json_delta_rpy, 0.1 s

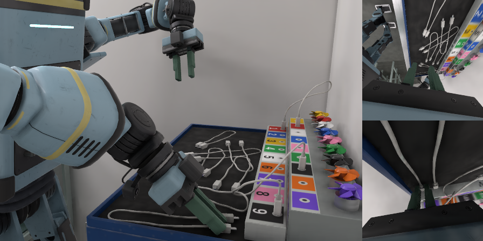R 516 -226 16, 71 5 -70, -7 100 1, 11. L 362 207 205, 17 -48 -86, 94 -17 28, 30. Base. Camera 575 -730 310, -22 94 -24, 97 23 0

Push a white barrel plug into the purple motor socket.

{"right": {"grip": 0.00}}
